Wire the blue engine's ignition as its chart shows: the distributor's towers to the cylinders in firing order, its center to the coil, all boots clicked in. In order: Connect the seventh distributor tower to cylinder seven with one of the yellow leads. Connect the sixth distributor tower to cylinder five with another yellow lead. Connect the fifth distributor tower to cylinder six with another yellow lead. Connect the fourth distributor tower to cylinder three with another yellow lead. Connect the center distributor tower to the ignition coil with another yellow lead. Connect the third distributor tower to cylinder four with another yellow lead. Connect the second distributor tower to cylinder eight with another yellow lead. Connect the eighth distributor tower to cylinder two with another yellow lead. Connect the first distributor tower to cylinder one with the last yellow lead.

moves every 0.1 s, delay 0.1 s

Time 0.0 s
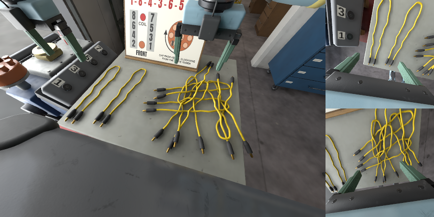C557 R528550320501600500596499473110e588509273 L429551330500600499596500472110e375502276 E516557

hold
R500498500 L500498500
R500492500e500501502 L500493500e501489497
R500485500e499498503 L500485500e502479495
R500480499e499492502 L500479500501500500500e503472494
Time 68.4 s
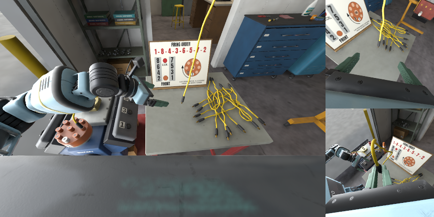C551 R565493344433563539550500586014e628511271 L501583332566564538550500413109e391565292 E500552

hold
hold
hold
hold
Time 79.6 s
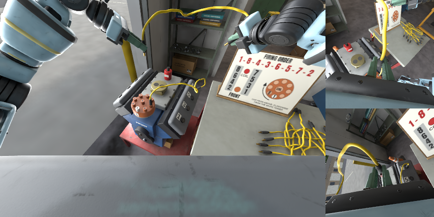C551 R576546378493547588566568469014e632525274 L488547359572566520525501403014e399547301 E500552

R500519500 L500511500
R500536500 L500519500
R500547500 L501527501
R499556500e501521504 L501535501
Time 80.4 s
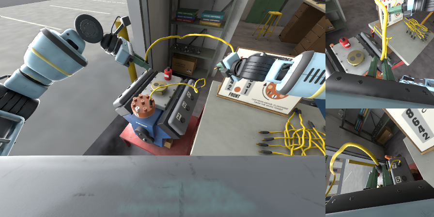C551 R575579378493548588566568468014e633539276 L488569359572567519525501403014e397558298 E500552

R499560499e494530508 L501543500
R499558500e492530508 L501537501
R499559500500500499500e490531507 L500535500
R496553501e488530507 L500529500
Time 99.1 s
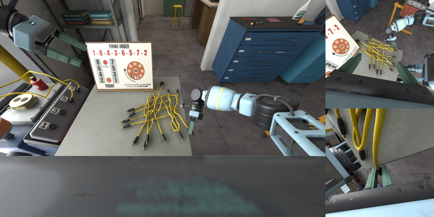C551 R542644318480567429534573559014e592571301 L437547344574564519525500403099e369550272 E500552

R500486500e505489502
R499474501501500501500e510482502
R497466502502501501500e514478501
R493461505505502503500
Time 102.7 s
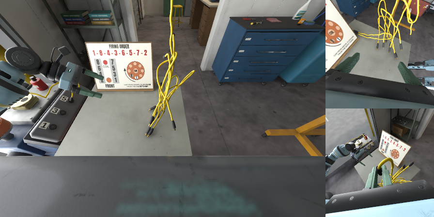C551 R506495344434565538550500586014e600500289 L437583344574564519525500403110e367561264 E500552

Re500499499
L501500500
R501499500
hold
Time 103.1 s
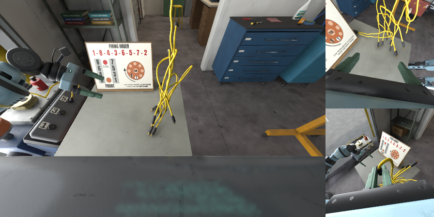C551 R506493344434564539550500586014e598499289 L437583344574564519525500403110e367561264 E500552

hold
hold
hold
hold
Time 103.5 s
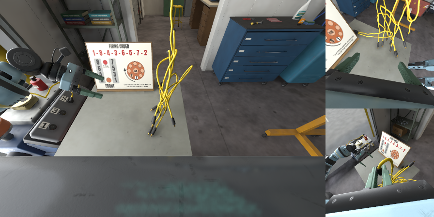C551 R506493344434564538550500586014e598499289 L437583344574564519525500403110e367561264 E500552

hold
hold
hold
hold
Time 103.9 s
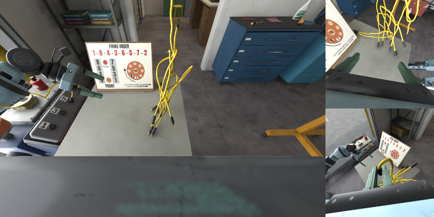C551 R506493344434564539550500586014e598499289 L437583344574564519525500403110e367561264 E500552

hold
hold
hold
hold
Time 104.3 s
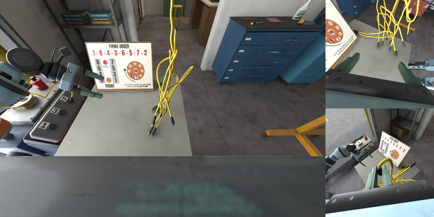C551 R506493344434564539551500586014e598499289 L437583344574564519525500403110e367561264 E500552

hold
hold
R500499500501499501500
hold
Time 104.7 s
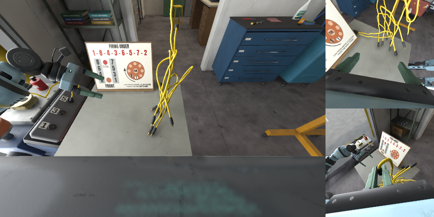C551 R506493344434564539550500586014e598499289 L437583344574564519525500403110e367561264 E500552

hold
hold
hold
hold
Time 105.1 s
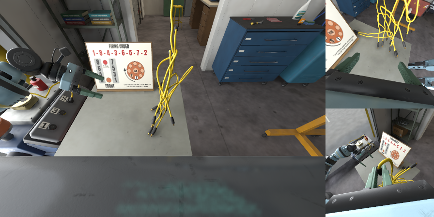C551 R506493344433564538550500587014e599499289 L437583344574564519525500403110e367561264 E500552

hold
hold
hold
hold
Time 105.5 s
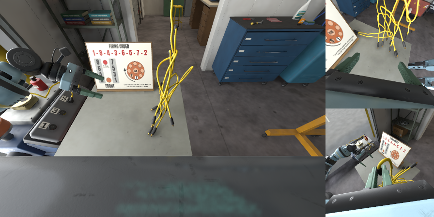C551 R506493344433564538550500587014e599499289 L437583344574564519525500403110e367561264 E500552

hold
hold
hold
hold
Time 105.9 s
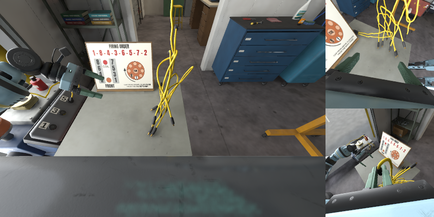C551 R506493344433564538550500587014e599499289 L437583344574564519525500403110e367561264 E500552

hold
hold
hold
hold
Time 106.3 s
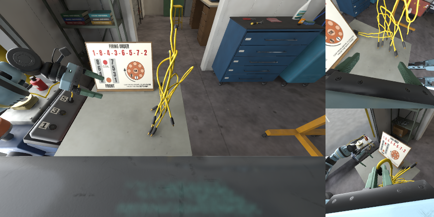C551 R506493344433564538550500587014e599499289 L437583344574564519525500403110e367561264 E500552

hold
hold
hold
hold
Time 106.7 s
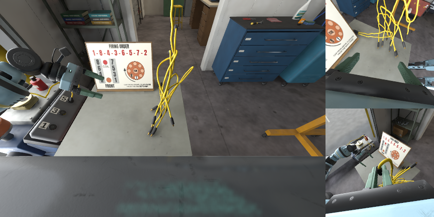C551 R506493344433564538550500587014e599499289 L437583344574564519525500403110e367561264 E500552

hold
hold
hold
hold
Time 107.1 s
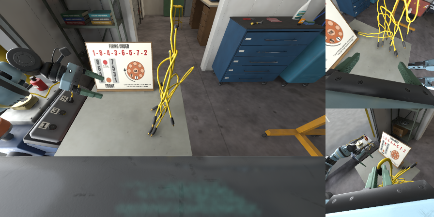C551 R506493344433564538550500587014e599499289 L437583344574564519525500403110e367561264 E500552

hold
hold
hold
hold
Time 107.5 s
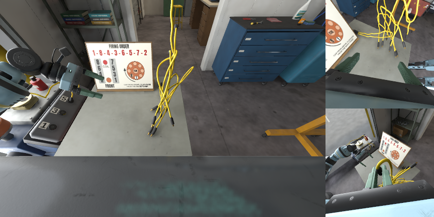C551 R506493344433564538550500587014e599499289 L437583344574564519525500403110e367561264 E500552

hold
hold
hold
hold
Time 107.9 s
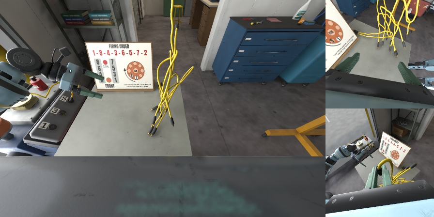C551 R506493344433564538550500587014e599499289 L437583344574564519525500403110e367561264 E500552

hold
hold
hold
hold
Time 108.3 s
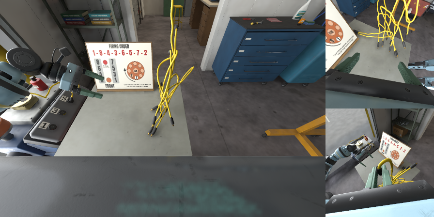C551 R506493344433564538550500587014e599499289 L437583344574564519525500403110e367561264 E500552

hold
hold
hold
hold
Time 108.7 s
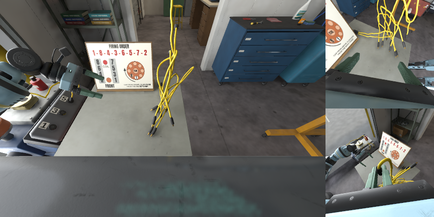C551 R506493344433564538550500587014e599499289 L437583344574564519525500403110e367561264 E500552

hold
hold
hold
hold
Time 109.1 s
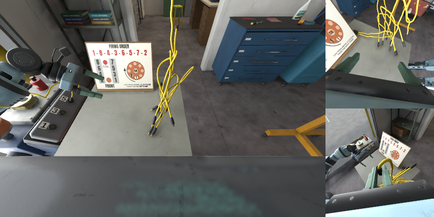C551 R506493344433564538550500587014e599499289 L437583344574564519525500403110e367561264 E500552

hold
hold
hold
hold
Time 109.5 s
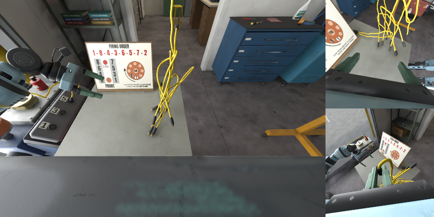C551 R506493344433564538550500587014e599499289 L437583344574564519525500403110e367561264 E500552

hold
hold
hold
hold
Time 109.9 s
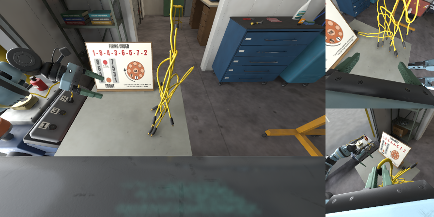C551 R506493344433564538550500587014e599499289 L437583344574564519525500403110e367561264 E500552

hold
hold
hold
hold
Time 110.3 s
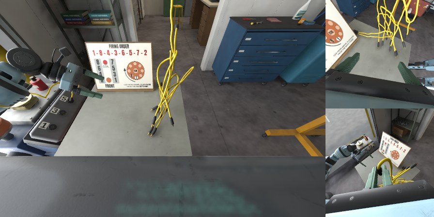C551 R506493344433564538550500587014e599499289 L437583344574564519525500403110e367561264 E500552

hold
hold
hold
hold
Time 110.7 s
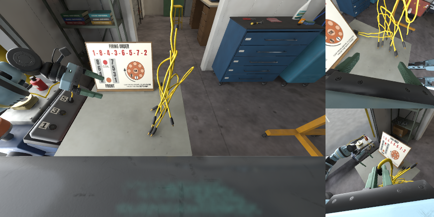C551 R506493344433564538550500587014e599499289 L437583344574564519525500403110e367561264 E500552

hold
hold
hold
hold
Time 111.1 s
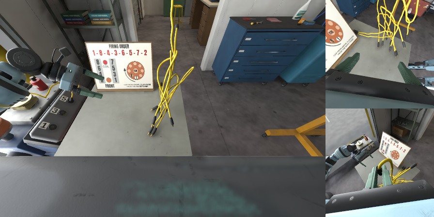C551 R506493344433564538550500587014e599499289 L437583344574564519525500403110e367561264 E500552

hold
hold
hold
hold
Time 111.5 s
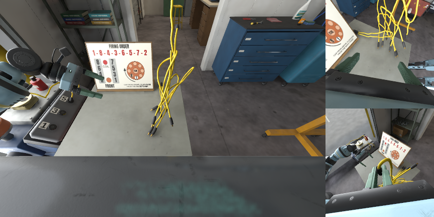C551 R506493344433564538550500587014e599499289 L437583344574564519525500403110e367561264 E500552

hold
hold
hold
hold
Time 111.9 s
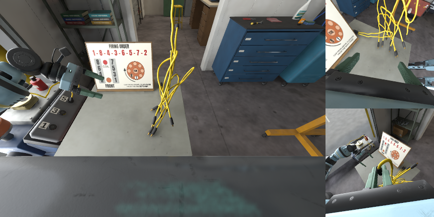C551 R506493344433564538550500587014e599499289 L437583344574564519525500403110e367561264 E500552

hold
hold
hold
hold
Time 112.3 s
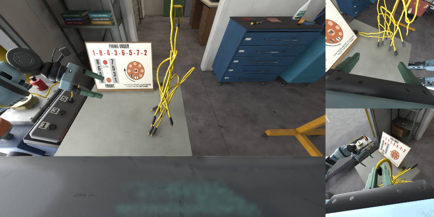C551 R506493344433564538550500587014e599499289 L437583344574564519525500403110e367561264 E500552

hold
hold
hold
hold
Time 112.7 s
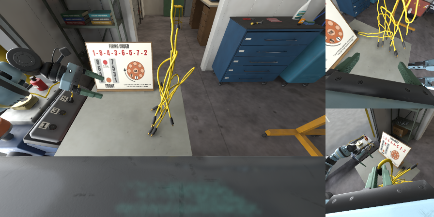C551 R506493344433564538550500587014e599499289 L437583344574564519525500403110e367561264 E500552

hold
hold
hold
hold
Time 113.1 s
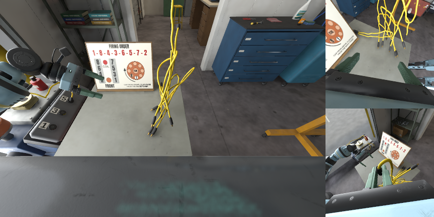C551 R506493344433564538550500587014e599499289 L437583344574564519525500403110e367561264 E500552

hold
hold
hold
hold
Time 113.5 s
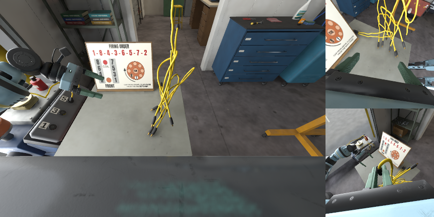C551 R506493344433564538550500587014e599499289 L437583344574564519525500403110e367561264 E500552

hold
hold
hold
hold
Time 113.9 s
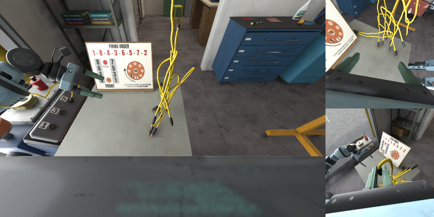C551 R506493344433564538550500587014e599499289 L437583344574564519525500403110e367561264 E500552

hold
hold
hold
hold
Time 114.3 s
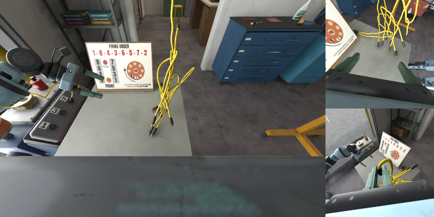C551 R506493344433564538550500587014e599499289 L437583344574564519525500403110e367561264 E500552

hold
L500490500501500497500
L501478500502500494500
L501461500503500490500
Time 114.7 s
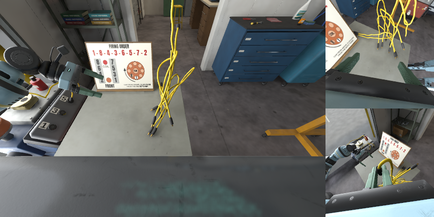C551 R506493344433564538550500587014e599499289 L437580344576562520525500403110e367561263 E500552

L502447500503500486500
L503440500504500484500
L507441500504500485470e500493503
L519452501504500488500e504494509
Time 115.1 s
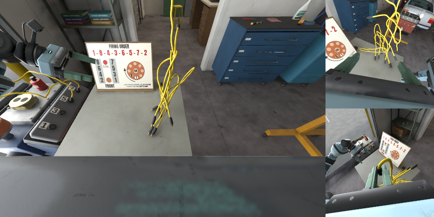C551 R506493344433564538550500587014e599499289 L438558345587545523526500403109e366560263 E500552

L532464502503500491500e508498516
L547478503e513501523
L556489504500500498500e518502529
L560491504e521499531
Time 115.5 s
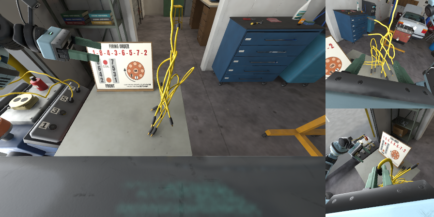C551 R506493344433564538550500587014e599499289 L454544346591535524526500403080e369558270 E500552

L561492504e524497533
L561492504e527495533
L560493504e530494533
L559493505e533492531
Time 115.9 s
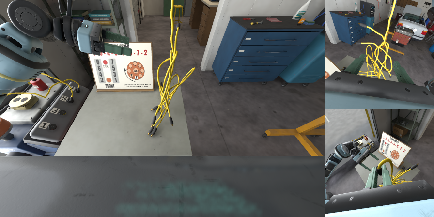C551 R506493344433564538550500587014e599499289 L480540347591534524526500403080e380557284 E500552

R501500500 L557495506e535492530
L553495508e535491527
L547500510e534494523
L543501511e533494520
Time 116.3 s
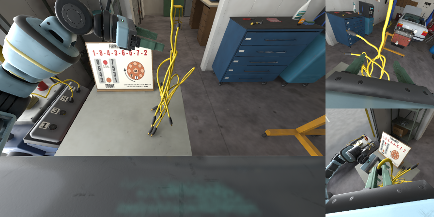C551 R506493344433564538550500587014e599499289 L504539350591534524525500403080e395554297 E500552

L538503510500500500470
L529513508
L519521506
L509531504
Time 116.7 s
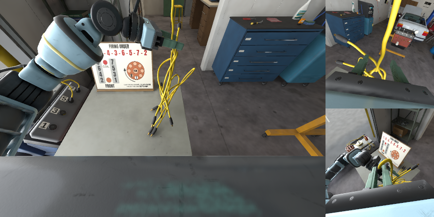C551 R506493344433564538550500587014e599499289 L519542354591534524525500403055e407553304 E500552

L503537502
L500540501
L500541501e496520494
R501498500 L500542501e496519493
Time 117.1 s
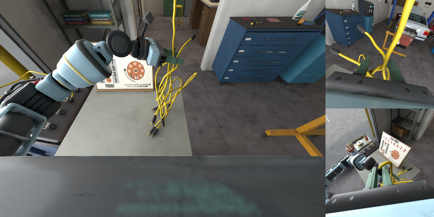C551 R506493344433564538550500587014e599499289 L521557355591534524525500403050e409561303 E500552

R502495499 L500543500e498521493
R507488497502501501500 L500541500e500521493
R512480494502501503500 L500540501e501521493
R518470491503500505500 L501539501e502520492
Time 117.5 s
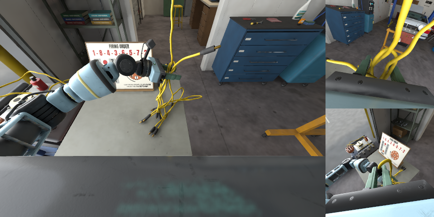C551 R508490343433563539551500586014e600499288 L521575355591534524525500403050e408570300 E500552

R520467491504499505500 L501538500e502519493
R514478494503500503500 L501523500
R504493498 L500509500
L499499501
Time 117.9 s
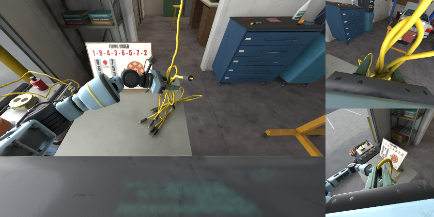C551 R514480340429557541550500586014e603497285 L521587355591534524525500403050e408577297 E500552

hold
hold
R501500500500500501500
R505493498501500502500 L500507500
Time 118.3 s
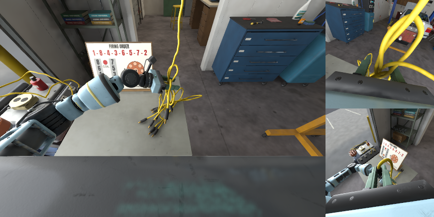C551 R514480340429557541550500586014e603497285 L521587355591534524525500403050e408577297 E500552

R514478494502500504500 L500523501
R521465491503500505500 L501536500
R524460490504500506500e507492488 L501541500
R523460489505500506500e507491487 L500541501
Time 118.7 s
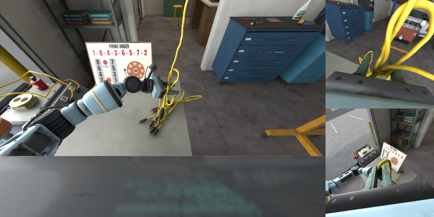C551 R520470338426552543550500587014e605496283 L521597355591534524525500403050e410582295 E500552

R523461489504500506500e505492489 L500541501
R523460489504500506500e502491490 L500537500
R524461490504500506500e501491490 L499536500
R524457489506500508500 L498535500
